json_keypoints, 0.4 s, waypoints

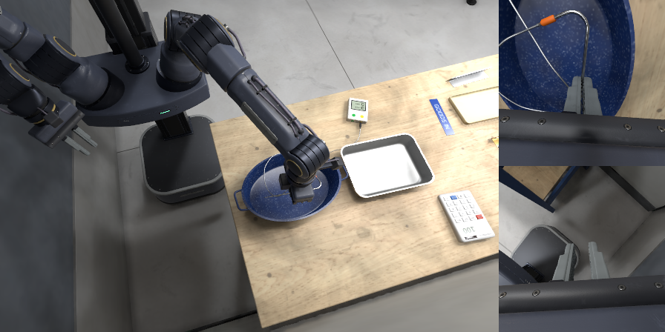R 364 -127 172, 25 25 -94, 71 -71 0, 18. L 611 380 91, 0 0 -100, 99 -11 0, 2. Camera 819 210 819, -40 9 -91, 27 96 -2
{"right": {"points": [334.3, -156.2, 284.4, 350.2, -113.3, 171.8, 377.3, -140.3, 171.8]}, "left": {"points": [611.1, 380.0, 211.3, 622.2, 378.9, 91.3, 599.9, 381.4, 91.3]}}

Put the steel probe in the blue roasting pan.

{"right": {"points": [334.5, -156.1, 284.4, 350.5, -113.3, 171.8, 377.5, -140.3, 171.8]}, "left": {"points": [605.8, 400.7, 172.1, 615.8, 399.8, 52.1, 595.9, 402.0, 52.1]}}
